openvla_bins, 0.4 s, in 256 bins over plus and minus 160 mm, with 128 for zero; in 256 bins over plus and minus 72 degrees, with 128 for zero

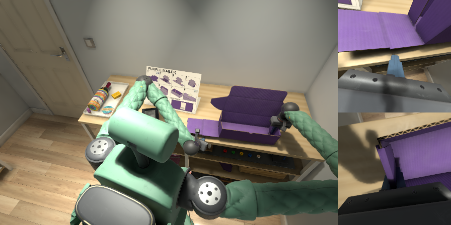R 673 123 1229, -2 66 75, -99 -13 9, 9. L 223 180 1255, 48 -9 87, 83 38 -42, 0. Base. Camera 1902, -7 -67 -74

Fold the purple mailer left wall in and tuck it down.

126 128 128 128 131 126 15 130 110 140 128 128 128 0 128 128 128
